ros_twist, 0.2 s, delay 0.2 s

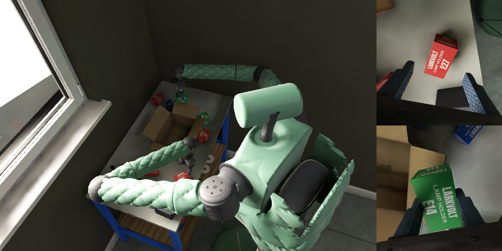R 821 -309 235, -1 -1 -100, 69 -72 0, 49. L 491 39 120, 9 19 -98, -98 21 -5, 76. Base. Camera -194 613 1597, 46 -43 -77, -74 -67 -7

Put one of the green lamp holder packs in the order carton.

right_twist: {linear: {x: -0.085, y: 0.183, z: -0.164}, angular: {x: 0.00, y: 0.00, z: -0.61}}
right_gripper: {position: 0.045}
left_twist: {linear: {x: -0.003, y: -0.005, z: -0.008}, angular: {x: 0.01, y: 0.03, z: -0.04}}
left_gripper: {position: 0.076}
cmd_vel: {linear: {x: 0.000, y: 0.000}, angular: {z: 0.00}}
